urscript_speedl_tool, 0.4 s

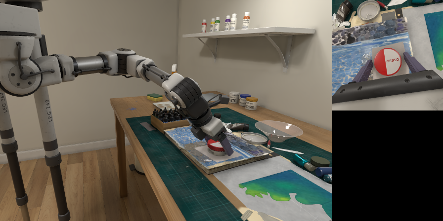R 170 304 619, 52 81 27, 47 -1 -88, 86. Camera 350, 0 29 96, 100 -1 0

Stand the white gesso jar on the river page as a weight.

speedl(in_tool([0.007, 0.000, -0.010, 0.00, 0.00, 0.00]), a=5)
rq_move(46)
